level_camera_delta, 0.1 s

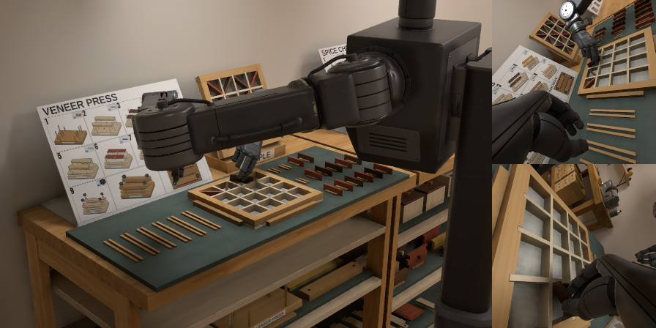R -8 654 1665, -40 92 -5, 2 -5 -100, 2, tips 12 32 105, 17 47 104, 4 46 104, -8 33 56, -18 33 51. L -150 541 1382, 0 100 0, -2 0 -100, 13, tips 13 -27 105, 20 -52 106, 5 -52 105, -8 -34 56, -18 -33 50. Base. Camera 705, 0 35 94, 100 0 0

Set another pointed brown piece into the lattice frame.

R499506499500500496498t500508497i500496498m500496498r500500500l500500500 L500500500500500500501t500500500i500500500m500500500r500500500l500500500 B500500500
